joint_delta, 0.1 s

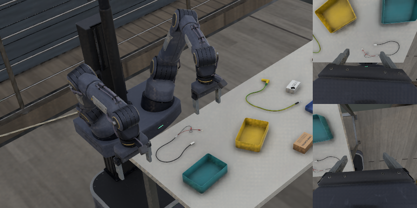R joints -3 31 -8 56 -16 92 -5, 546 -319 160, 0 0 -100, 0 -100 0, 110. L joints -28 32 -1 65 -17 92 23, 497 73 182, 0 0 -100, -8 -100 0, 94. Torso joints 386. Camera 1586 -902 1329, -66 45 -61, 62 77 -11

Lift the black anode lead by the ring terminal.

R501500500499500500499500 L508470518600492436440460
